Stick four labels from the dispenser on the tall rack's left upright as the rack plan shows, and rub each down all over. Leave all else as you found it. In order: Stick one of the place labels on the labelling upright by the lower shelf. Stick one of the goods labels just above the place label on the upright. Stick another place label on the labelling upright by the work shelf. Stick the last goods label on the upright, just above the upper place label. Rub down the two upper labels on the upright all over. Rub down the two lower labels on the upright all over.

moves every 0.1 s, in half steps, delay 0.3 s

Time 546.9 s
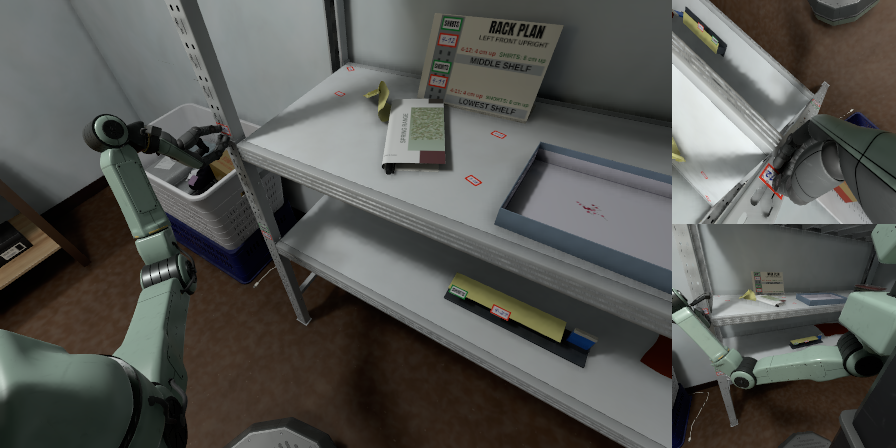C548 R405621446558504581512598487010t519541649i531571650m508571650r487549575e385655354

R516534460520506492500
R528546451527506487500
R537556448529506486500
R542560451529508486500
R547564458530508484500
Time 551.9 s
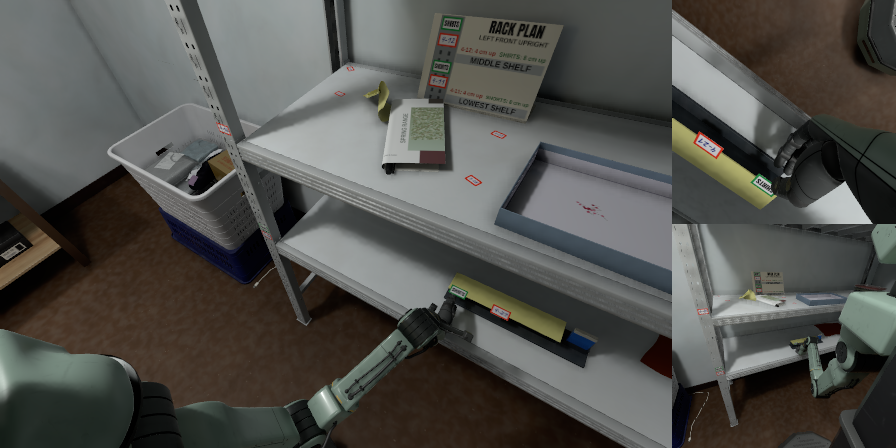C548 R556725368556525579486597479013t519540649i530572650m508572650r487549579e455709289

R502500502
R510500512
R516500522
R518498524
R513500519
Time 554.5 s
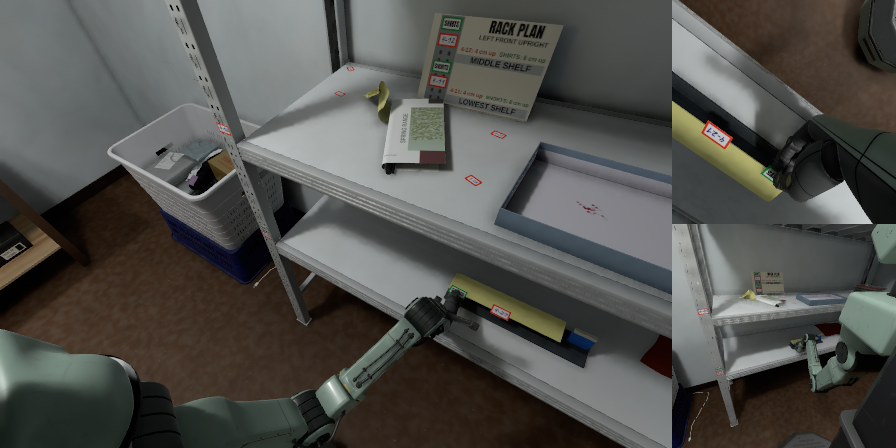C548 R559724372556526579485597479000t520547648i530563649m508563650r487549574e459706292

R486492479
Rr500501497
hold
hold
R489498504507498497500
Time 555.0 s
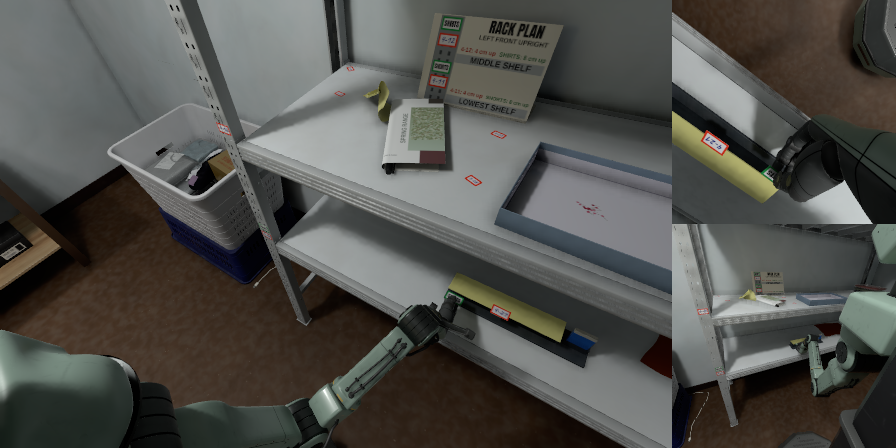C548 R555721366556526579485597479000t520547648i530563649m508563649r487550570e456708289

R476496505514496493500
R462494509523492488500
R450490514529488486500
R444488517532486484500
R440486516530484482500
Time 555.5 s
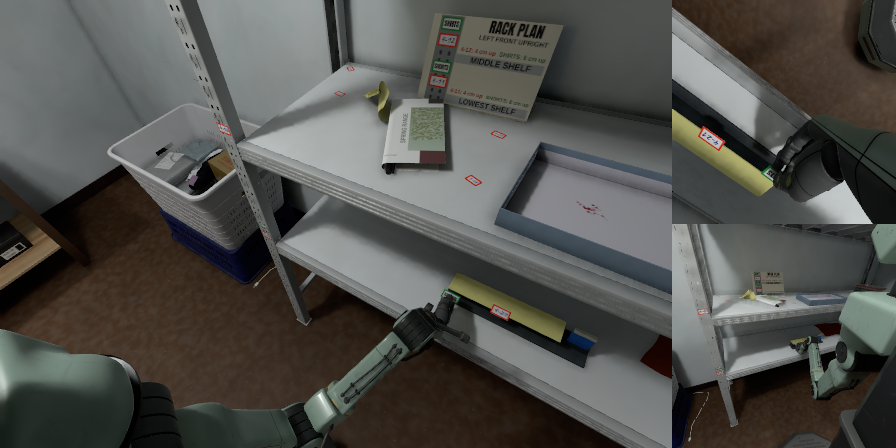C548 R552720367555518581489598486000t520547648i530563649m508563649r487551568e453710287

R437484518530484482500
R435482520530484482500
R434480522530484482500
R434476525533488480500
R429474529533492480500
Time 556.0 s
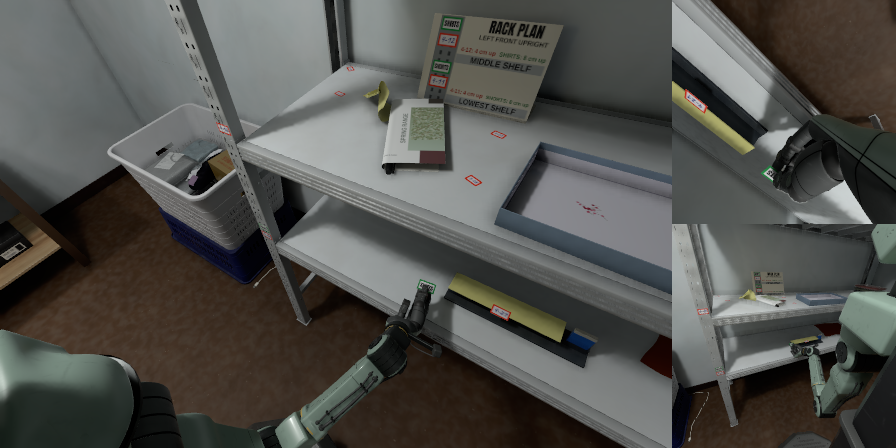C548 R535715373544486589504599514000t520547648i530563649m508563649r487551568e436715277

R424474532532496482500
R417470538534502484500
R412468542533504486500
R414468540529506489500
R419468537524506491500
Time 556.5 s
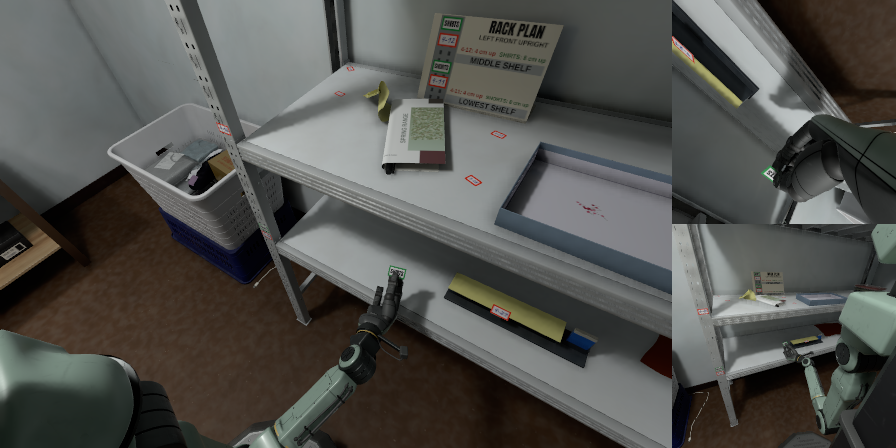C548 R515706380533453582519588543000t520547648i530563649m508563649r487551568e422717268

R424468532522504492500
R429468529519504496500
R434468525517504495500
R436464524515504495500
R427458526517504497500
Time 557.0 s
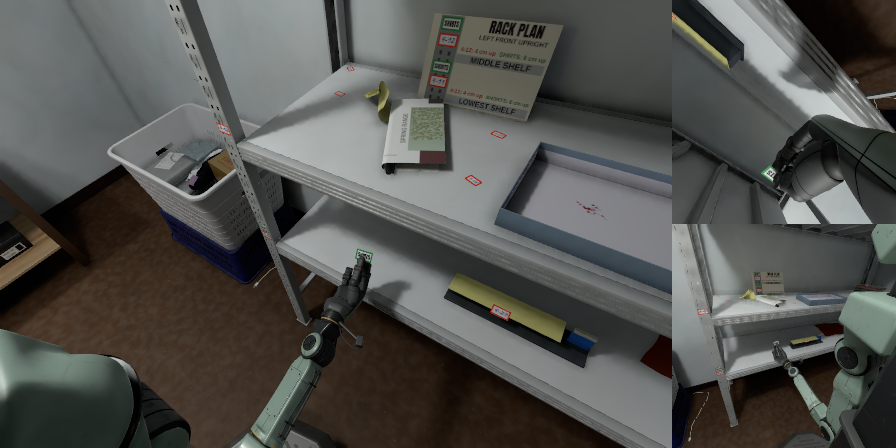C548 R493697389532432566530573561000t520547648i530563649m508563649r487551568e417717262

R416450530517504497500
R412446533517506495500t500506498m500498499r500501499
R414442534515506495500
R416440534513506496500
R415438536511506498500
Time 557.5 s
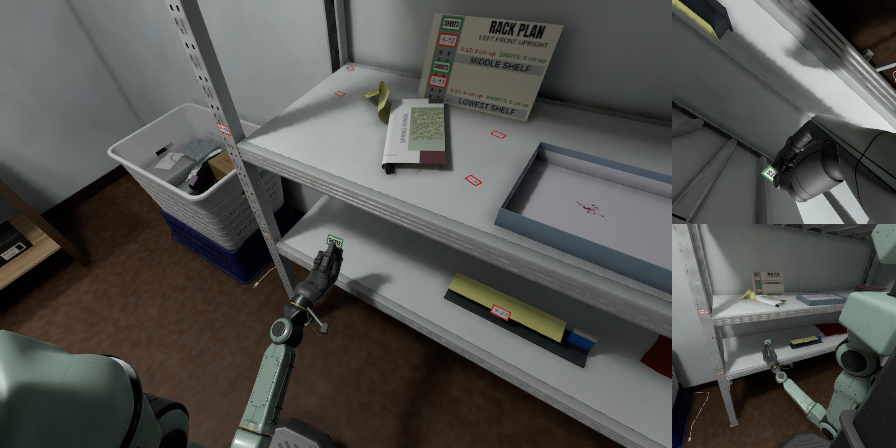C548 R473685396533421552535562570000t520547648i530563649m508563649r487551568e420717263

R417438538507506497500
R419438539502508498500
R423436540498508502500
R425432540495506503500
R425428540495504503500
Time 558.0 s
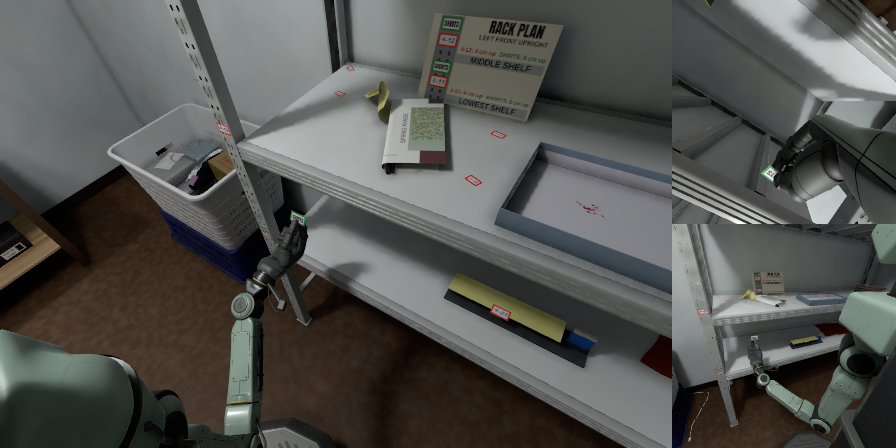C548 R450669405534416542542554573000t519547648i530563649m508563649r487552567e420716276

R427428538493504503500
R429426537489502504500
R431422537487500505500
R436418536486500507500
R438418536486500507500
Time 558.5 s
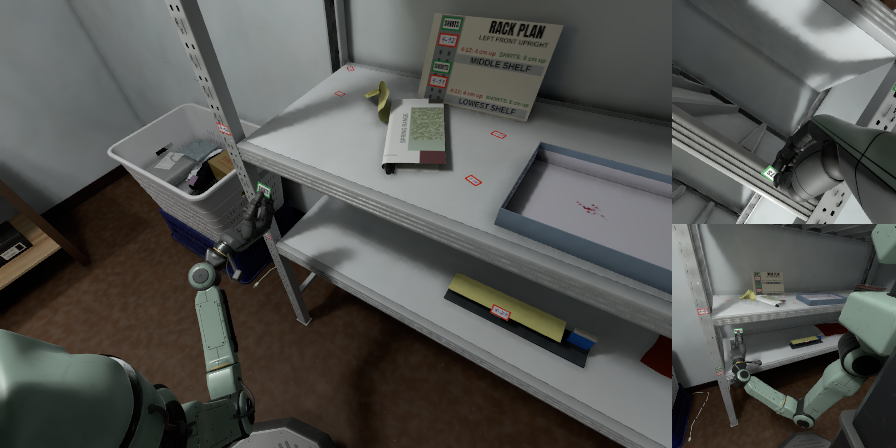C548 R429650416540420545544559567000t519547648i530563649m508563649r487552567e413712296

R441418541484498507500
R442418544482496507500
R446416546482496507500
R452418547482496507500
R463430544485496505500
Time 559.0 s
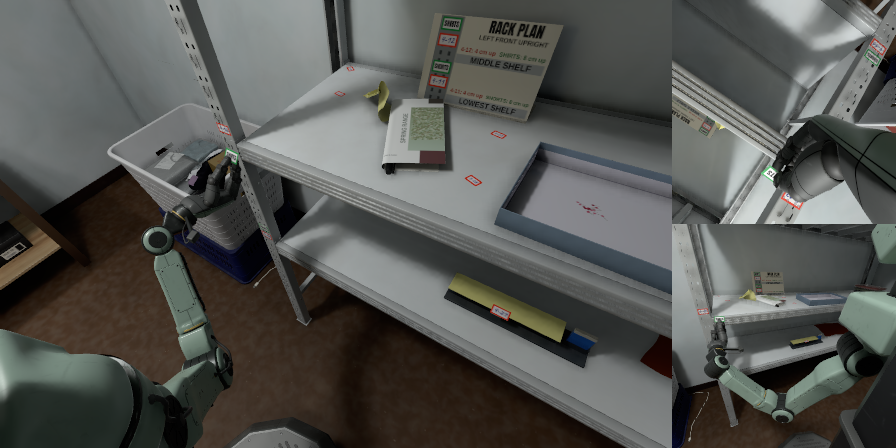C548 R412628428545430556539571558000t519547648i530563649m508563649r487552567e399701317

R473448533487498504500
R486472518
R497490505498500502500
hold
hold
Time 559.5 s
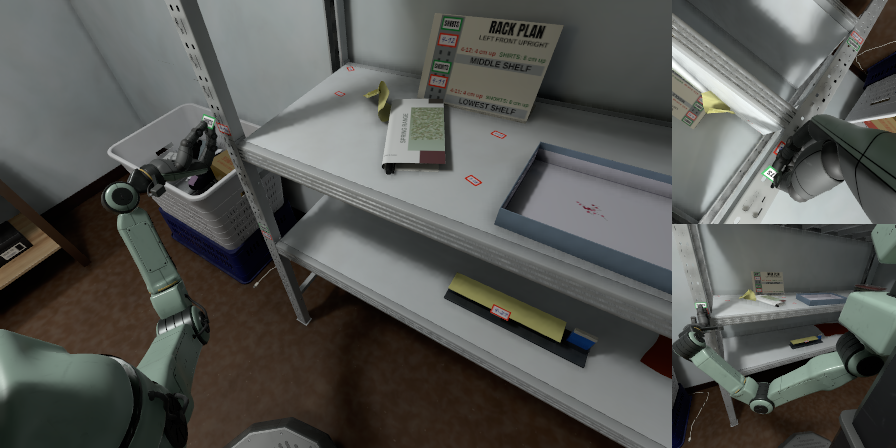C548 R401610439547441566534581548000t519547648i530563649m508563649r487552567e387682336

R508502510
R514502521500498500500
R514500521
R511498515498500502500
R508498510495500505500
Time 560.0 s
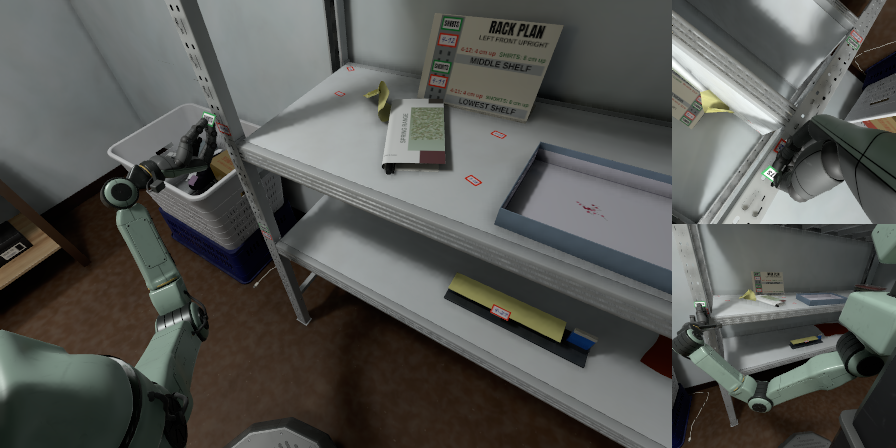C548 R402610441547441566534581548000t519547648i530563649m508563649r487552567e387681337

R505498507491500506500
R503496505486500509500
R502494502481500515500
R500492500476500518500
R500492500476500516500
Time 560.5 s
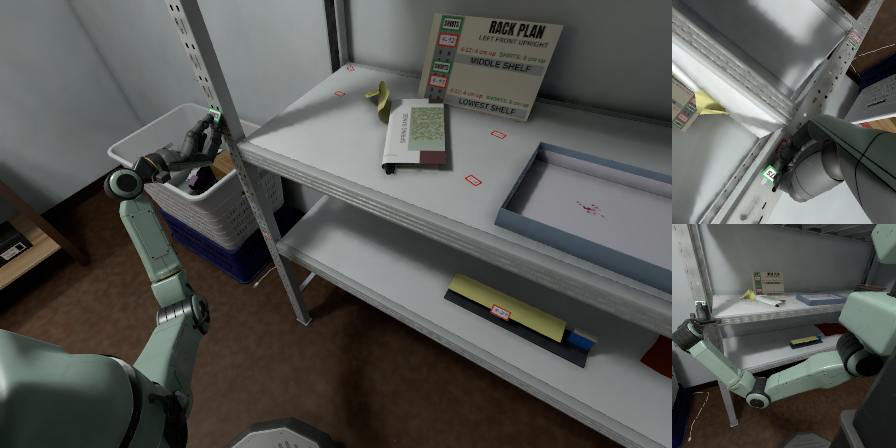C548 R405610445549447569531585544000t519547648i530563649m508563649r487552567e388678341

R502494500484500511500
hold
hold
hold
R502500500493500505500
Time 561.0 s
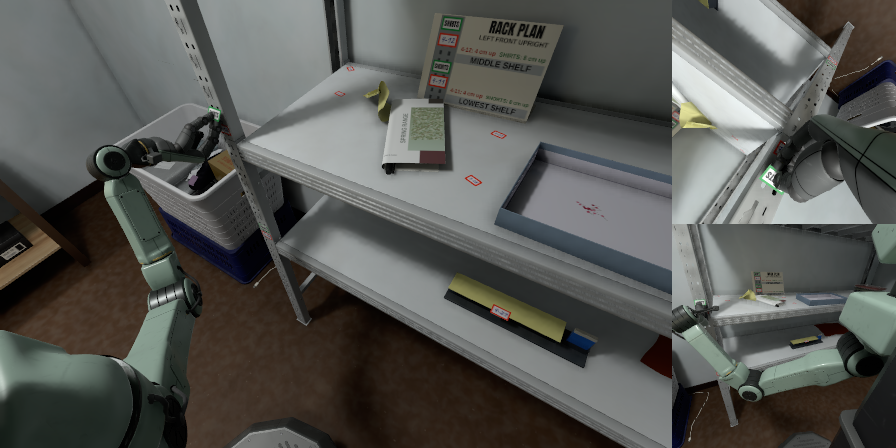C548 R405609445554466577519594528000t519547648i530564650m508564650r487552567e385668347

R502498502484500511500t500505499i500498499m500497499
R502496502483500513500t500502500i500499500m500499500
R504496501485500511500t500499500i499500500m500500499
R504498503486500509500i499500500
R503500505484500507500m500500499
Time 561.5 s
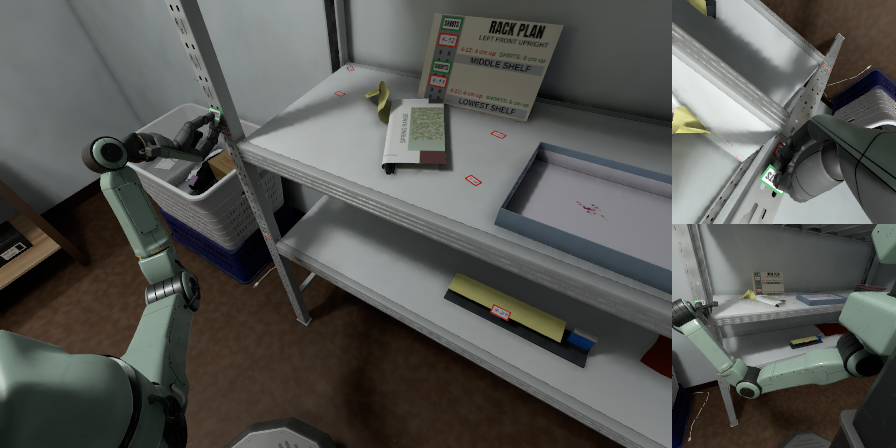C548 R405610445555474579515597521000t519547648i531565650m508565650r487552567e385664349

R503502505482500498500
R504502501484502491500i501501500m500502501r500498504
R502502500489502492500i501503500m500502500r500498505
hold
hold
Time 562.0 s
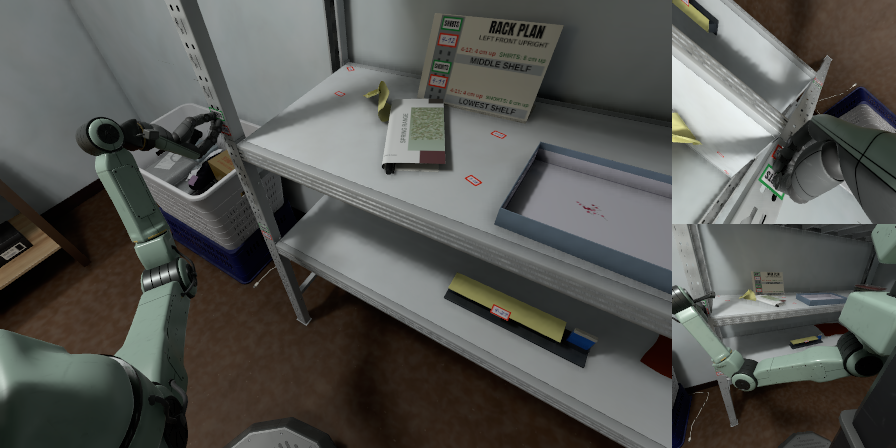C548 R405610446556488582511599506000t519546648i530564650m508565649r487552567e385657353

Ri500503500
hold
R502502500502500502500i500502501
R504504501501500504500t501501500r500499507
R504502501495500507500t501505499i500499500m500498499r500499505
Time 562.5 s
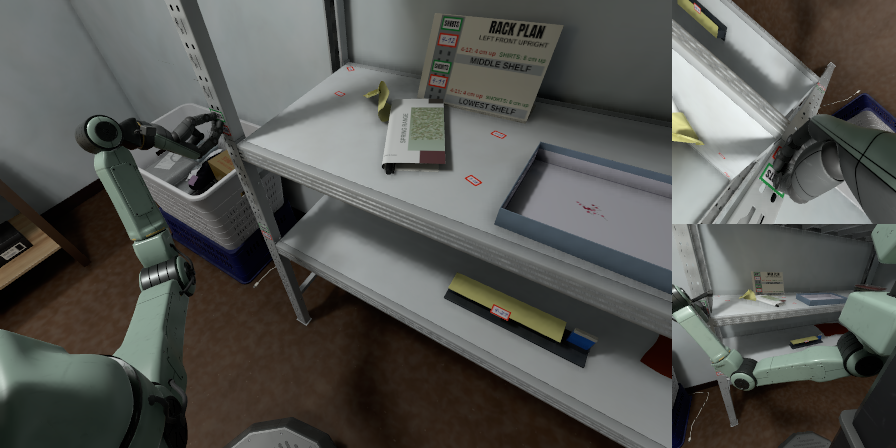C548 R405611446557489582514599503002t519546648i530567649m508567649r487550572e384655354

R504498503488500508500t501506499i500499500m500497499r500500499
R504496503486500509500t500498501i501501501m500501501r500500503
R502494502488502510500t499495501i501502501
R504498503493502507500t499494502
Rt499494502
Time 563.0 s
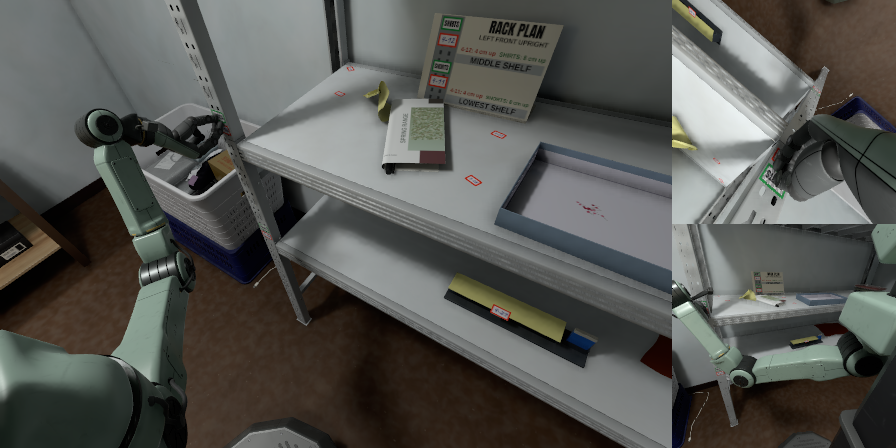C548 R406611446557497582508600498000t520549647i530566649m508566649r487549575e385653355

R503500505t499494502
Rt499494501
R503498505t499492501i500501500m500501500
R502500500498500502500t499488501i500504500m500505500
R497502493t499483501i500508500m500508500
R487506481498500502500t500481500i500510500m500510500
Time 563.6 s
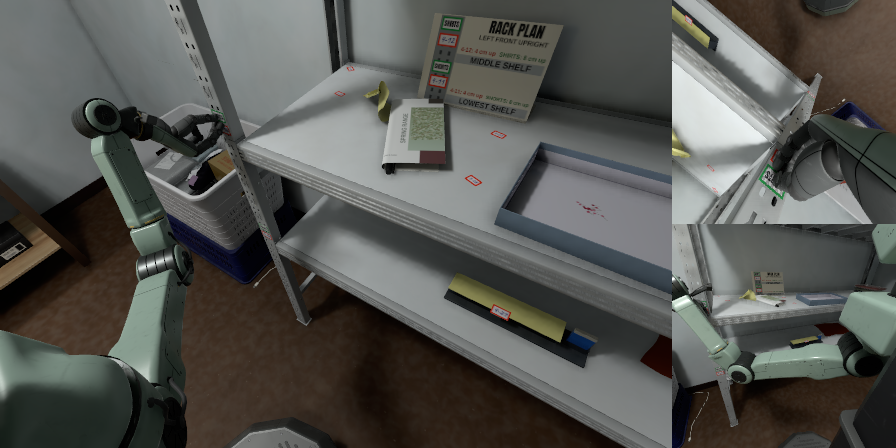C548 R405611446558503581504600494001t520547648i531568650m508568650r487549580e385649357

R480508469t500488500i500511500m500511500
R485500474504500499500t501496500i500509500m500509500
R495490485511500496500t500502500m500505500
R505480487520500492500
R506474483525500489500
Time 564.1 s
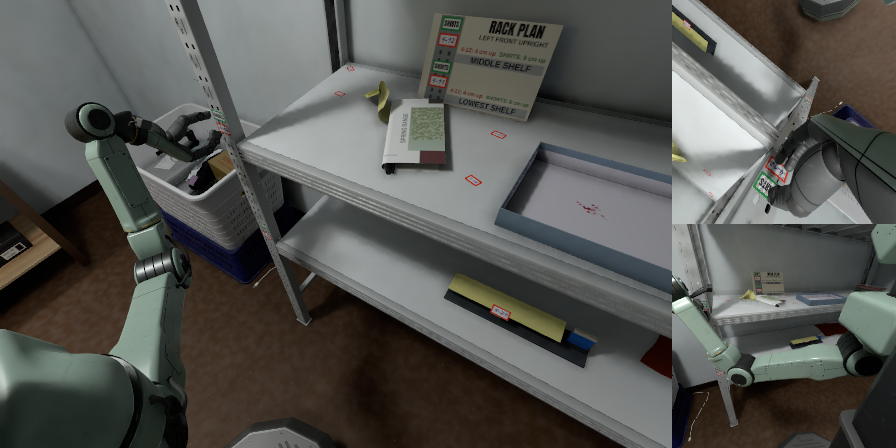C548 R403612441558504582504600493035t519526649i531580650m508580650r487549580e384650356

R502470480527500487500t500501500
R502470480527500485500
R506470481527500485500
R508470481527500485500
R506470481527498485500
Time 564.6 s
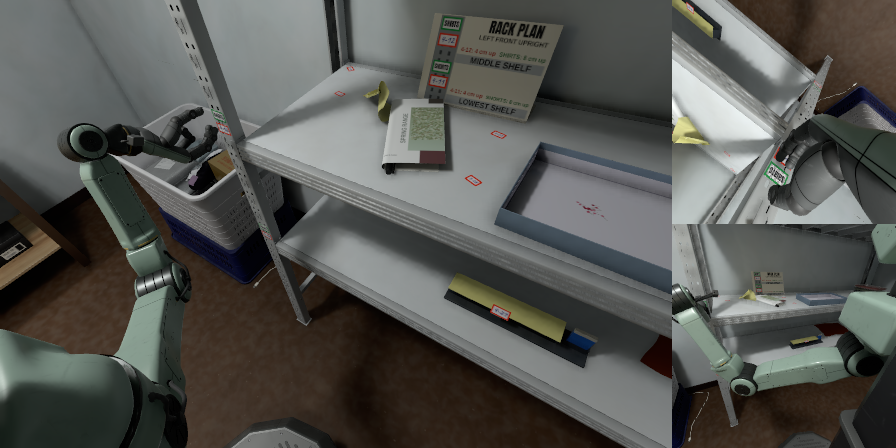C548 R403605437557482580513598513036t519528649i531584650m508584650r487549580e381658351

R506470481526498485500
R506474483521500486500
R504482489515500489500
hold
R500498498504500499500
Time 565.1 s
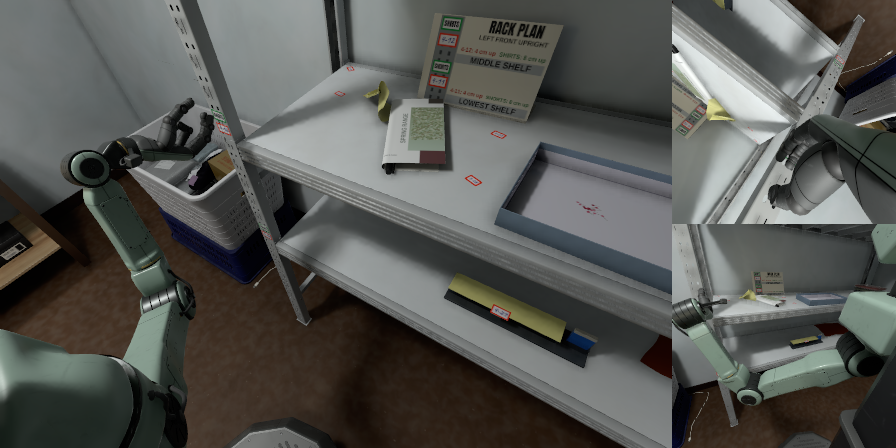C548 R404595431551456574525590536036t519529649i531584650m508584650r487549580e382668345

hold
hold
Rt501500500
Rt518508500i501513501m500506502r500499501
Rt548529491i502542497m500531505r499500521
Rt560553473i503565483m499568495r496528555
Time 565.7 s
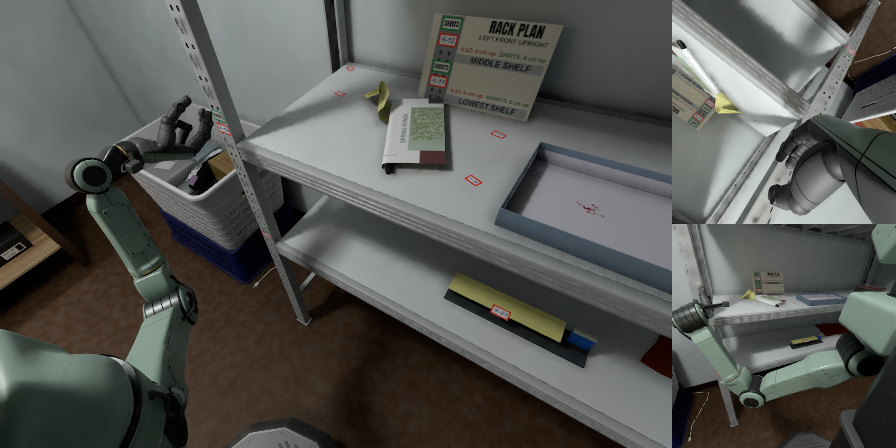C548 R405593430549449571529586542036t519529649i531584650m508584650r487549580e382671343

Rt543569454i502569467m498584475r492588556
Rt503571447i500540476m497559474r492620515
Rt485547463i500518486r495594482
Rt485520485i500508492m499512489
Rt491504499i501507493m500508492r500512488
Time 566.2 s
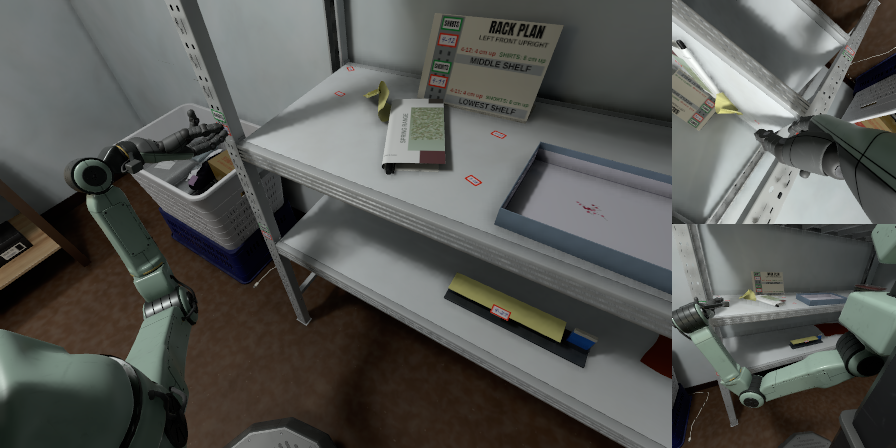C548 R405594430549450571529586542051t587590615i534658629m507663640r481603645e382671343

R502498502t497501500m500506494
R508496512
R516492520498502500500m500501499
R518488520
R513486517
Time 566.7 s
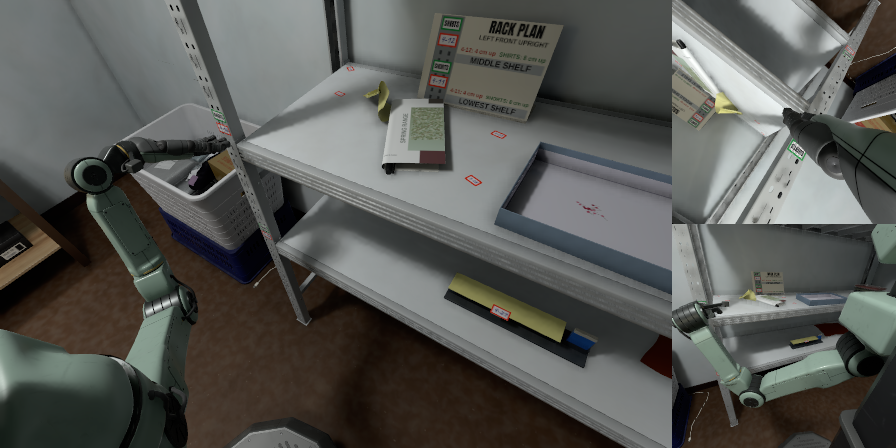C548 R405593431549450571529586542035t569624589i535672616m506683623r478673617e382671343

R506482509
R503474505
R504472503m500497504
R504470501m500496505
R504470501
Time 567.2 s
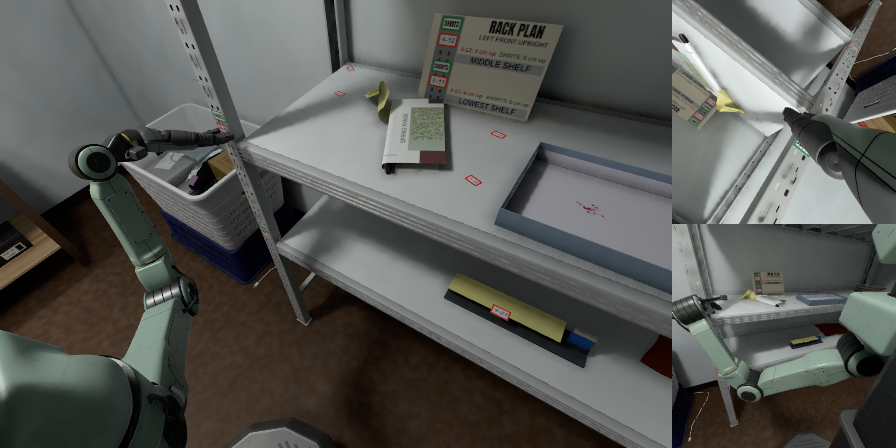C548 R408590434550451571529587540036t569624589i535672616m506686619r478673616e384667347

R504470501m500495506
R504470501
R504472501
R504470501m500495506
R502470500504500499500m500495506
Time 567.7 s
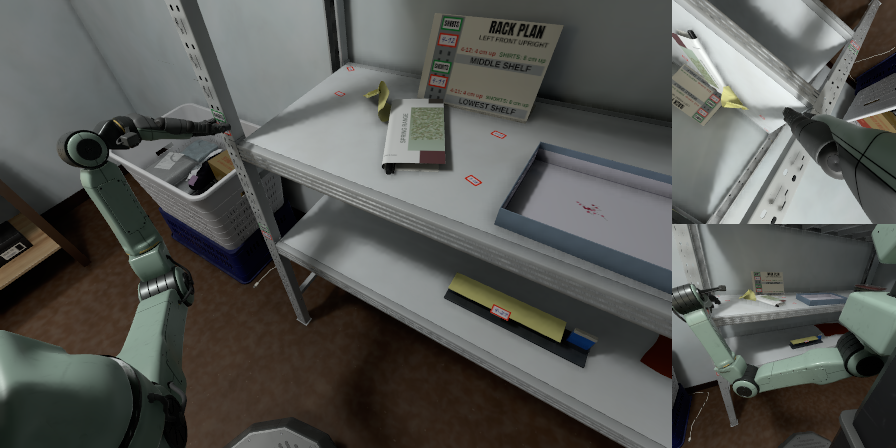C548 R408582434550452572528587539036t569624589i535672616m506686619r478673616e382661350

R502470502m500494506
R502472500
R499478496m500494506
R494490491
R488534489m500496504
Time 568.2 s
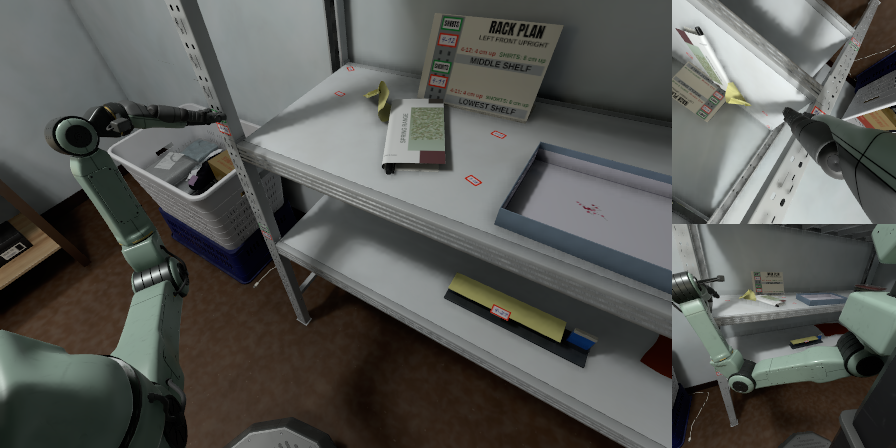C548 R408575434550452572528588539035t569624589i535672616m506684621r478673616e381654353

R485578495m500501499
R489594506m500504496
R495584513
R505544515m500503497
R509504514
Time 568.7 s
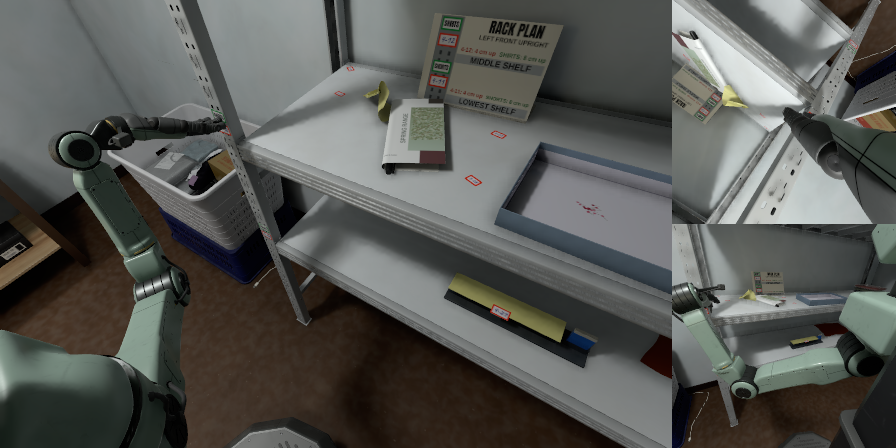C548 R405584433550450571528587541032t569624589i535672616m506680626r478673616e380660350

R507480507
R505474505
R503472505
R504468501m500496505
R504468501
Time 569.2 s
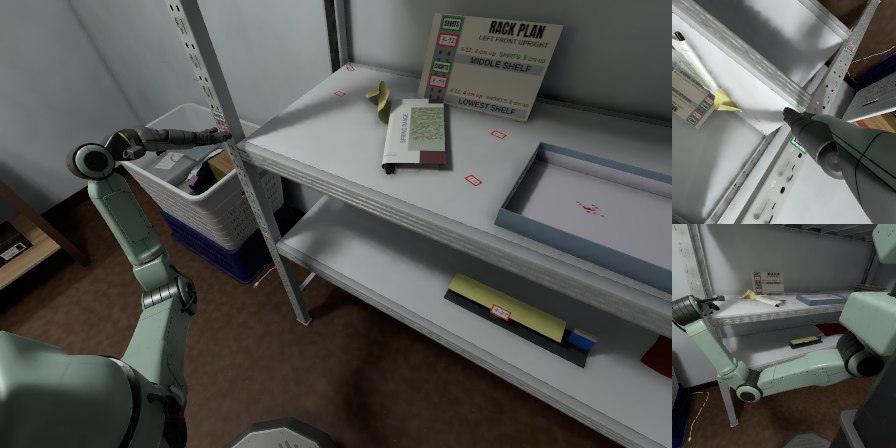C548 R406590436550451571528587540036t569624589i535672616m506686619r478673616e383666347

R504468501m500495506
R502470500m500494507
R502470500
R504468501m499494507
R504468503
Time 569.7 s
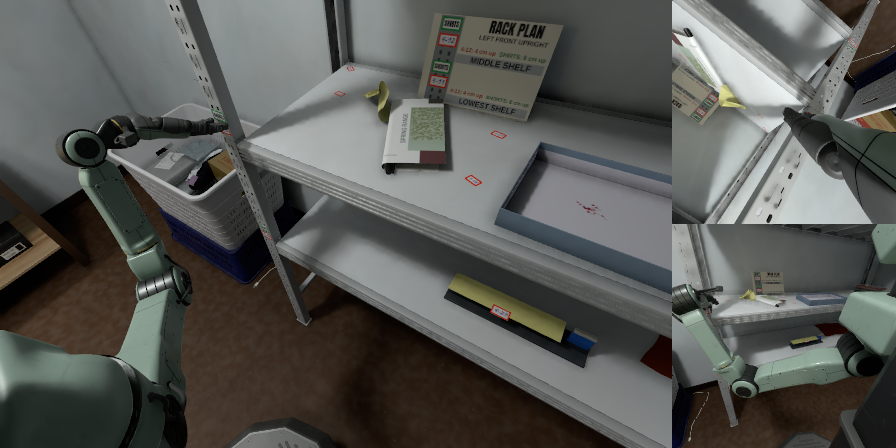C548 R406582436550451571528587540036t569624589i535672616m506686619r478673616e382660350

R504468503m500494506
R502470500m500494507
R499476496
R494490491
R487532491
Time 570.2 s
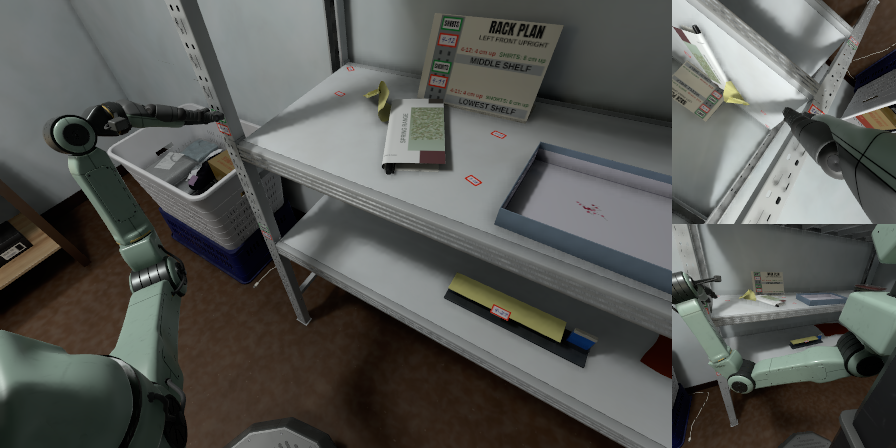C548 R406575436551452572528588539035t569624589i535672616m505684621r478673616e380654353

R485576495m501500500
R489592504m500504496
R496584511m500504495
R500550510m500503496
hold
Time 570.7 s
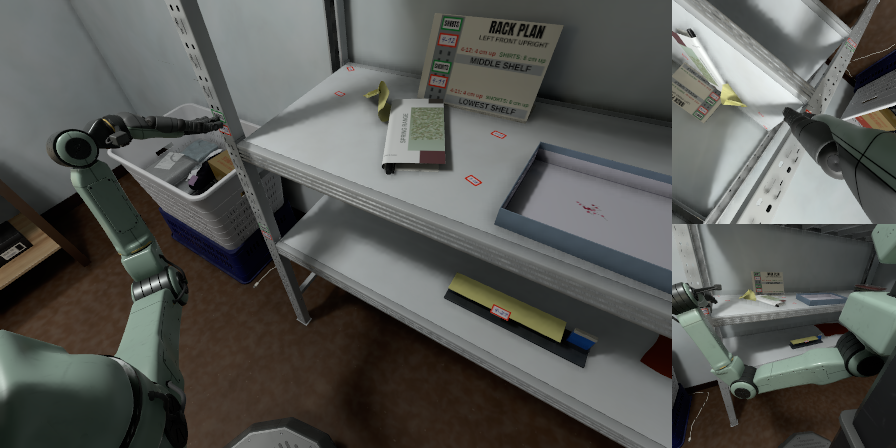C548 R403584434550450571528587541032t569624589i535672616m506680627r478673616e380659350

R500500498
hold
R500498500
R505492507
R508488512
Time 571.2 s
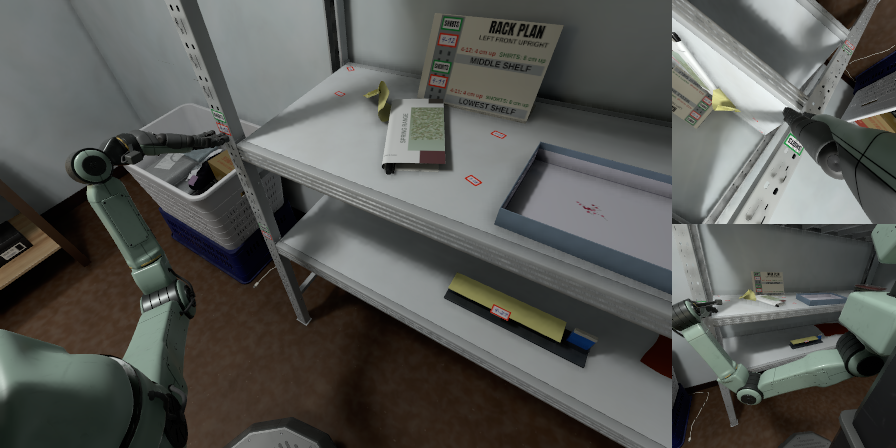C548 R403593436550450571529587541034t569624589i535672616m506684622r478673616e382668345

R506480509
R504474503
R504470501m500497504
R504472501
R504472501m500496505
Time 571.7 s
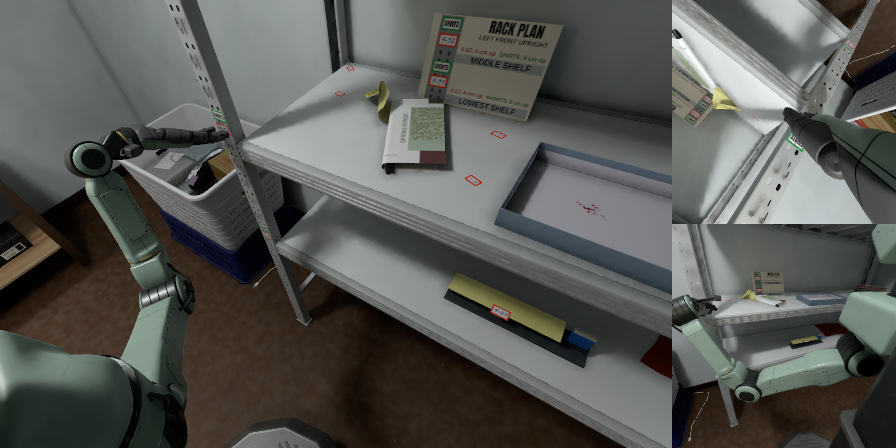C548 R404590437550451571528587540036t569624589i535672616m506686619r478673616e382665347

R502470500
R502470500m500495506
R502470500m500495506
R504470501
R504470501m500495506
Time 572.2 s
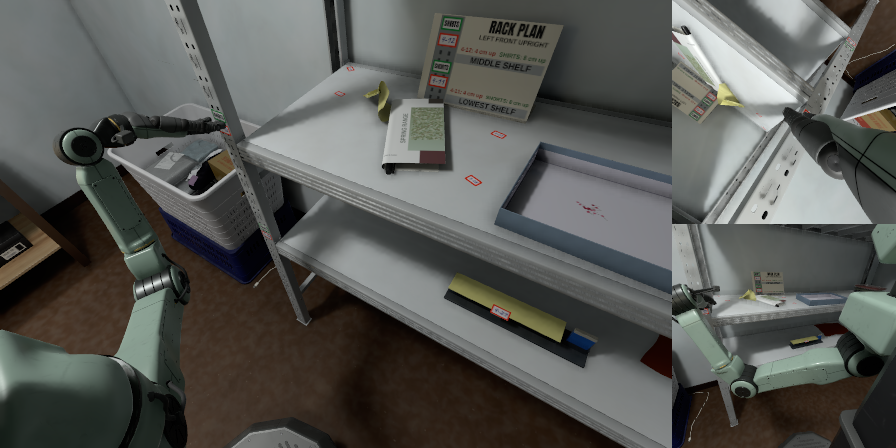C548 R404582437550451571528587540036t569624589i535672616m506686620r478673616e381659350

R504472503
R502472500
R497476495m500495505
R494490491
R488534489m500497503
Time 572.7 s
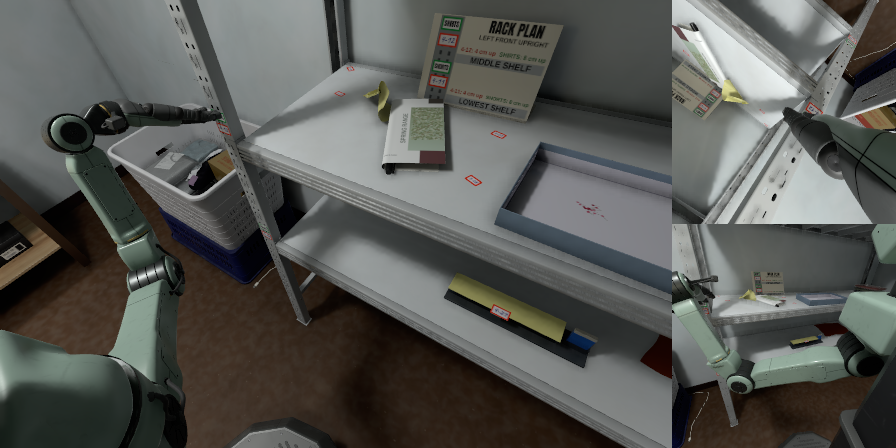C548 R404575437550452572528588539035t569624589i535672616m506685621r478673616e379653353

R485578495m500501499
R489594506m500503497
R495582513m500503496
R503544515
R509506514m500501499
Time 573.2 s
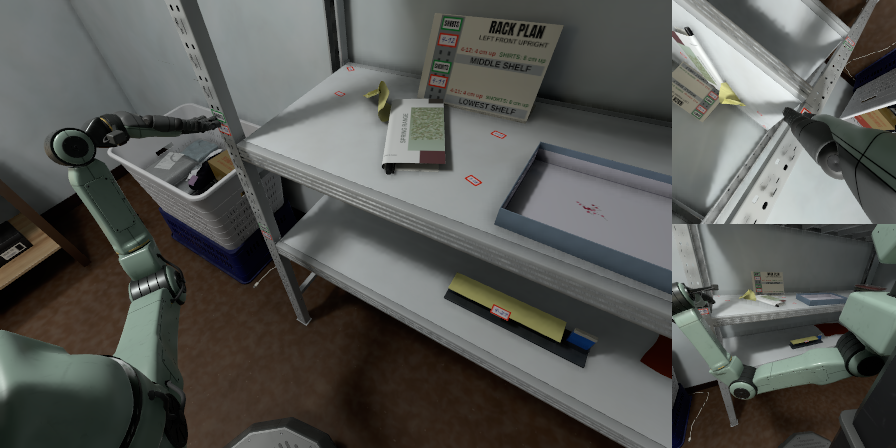C548 R401584435550450571529587541033t569624589i535672616m506681625r478673616e379658350

R509482508m500500501
R505474505m500499502
R504470503
R504470501m500497503
R504468501m500496505
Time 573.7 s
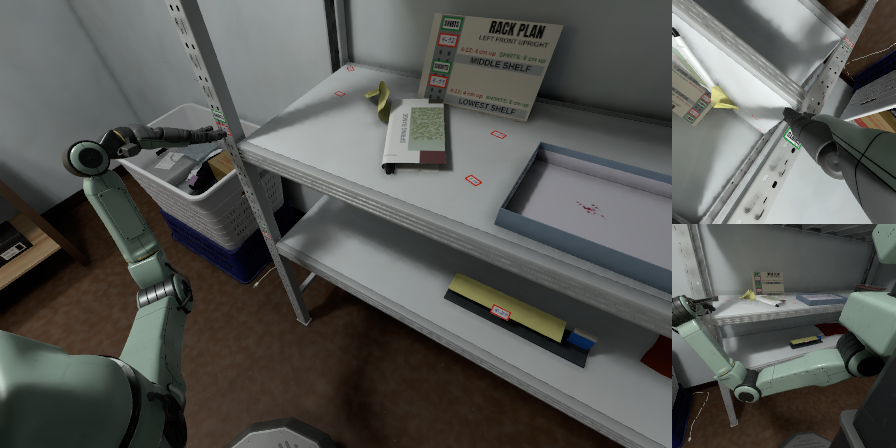C548 R402590438550451571528587540036t569624589i535672616m506686619r478673616e381664347

R504470501
R504470501m500495505
R502470500m500496505
R502468500m500495505
R504468503m500495505
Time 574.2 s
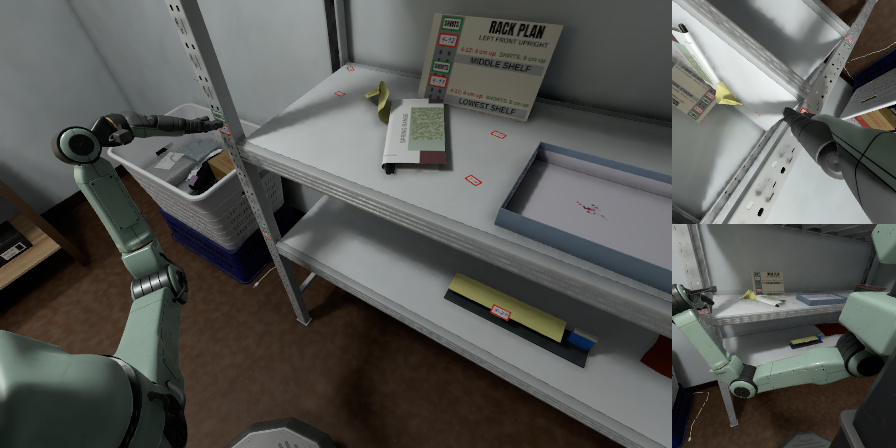C548 R402582438550451571528587540036t569624589i535672616m506686619r478673616e380658350

R504470503m500495505
R502472500m500495505
R499476496m500495506
R494490489m499495506
R488532489
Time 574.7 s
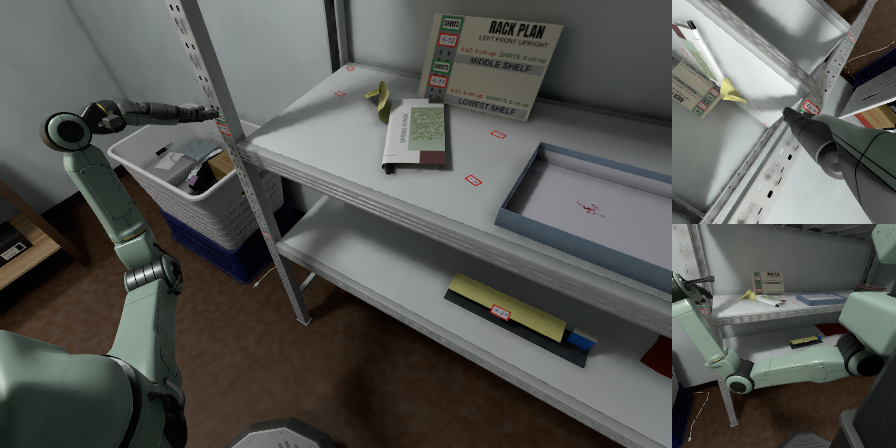C548 R402575438550452571528587540035t569624589i535672616m506684621r478673616e379652352

R485576495m500501499
R489594506m500504495
R495584513m501505495
R498550508500500500500
R500516502
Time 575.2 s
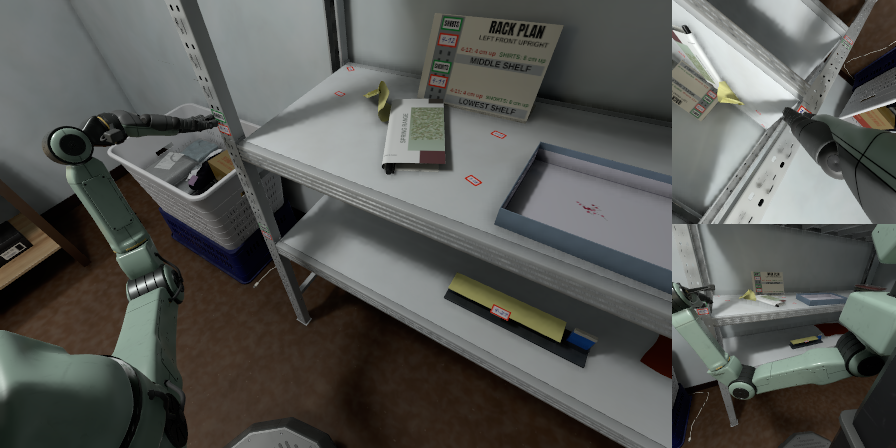C548 R399584437550450571528587541032t569624589i535672616m505680626r478673616e378657350

hold
hold
R505494507
R510486512
R509478508
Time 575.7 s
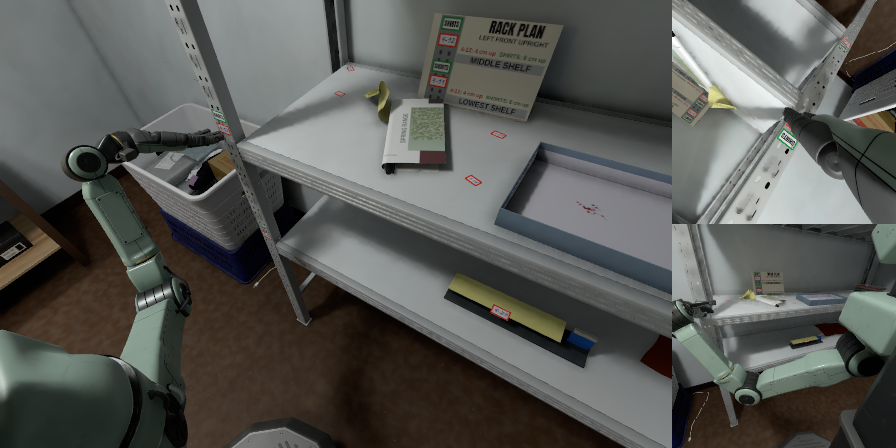C548 R399593438550450571529587541035t569624589i535672616m506684622r478673616e380666346

R505474503
R504472503
R504470501m499497504
R504470501m499496504
R504470501
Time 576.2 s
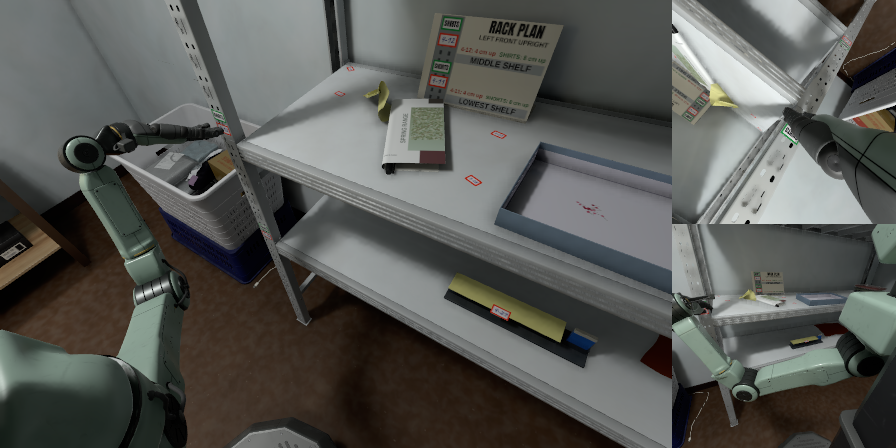C548 R400588440550451571528587540036t569624589i535672616m506686619r478673616e380662348

R504470501m500495504
R504472501m500496504
R502472500
R502472502m501498503
R502470502
